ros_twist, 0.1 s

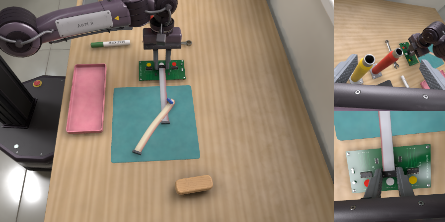R 621 -90 24, 3 -25 -97, -100 -10 0, 24. L 518 226 265, 63 -54 -56, -37 -84 39, 110. Camera 633 -629 693, 1 48 -87, 100 4 3

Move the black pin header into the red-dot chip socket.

right_twist: {linear: {x: -0.001, y: 0.000, z: 0.023}, angular: {x: 0.00, y: 0.00, z: 0.00}}
right_gripper: {position: 0.000}
left_twist: {linear: {x: 0.000, y: 0.000, z: 0.000}, angular: {x: 0.00, y: 0.00, z: 0.00}}
left_gripper: {position: 0.110}
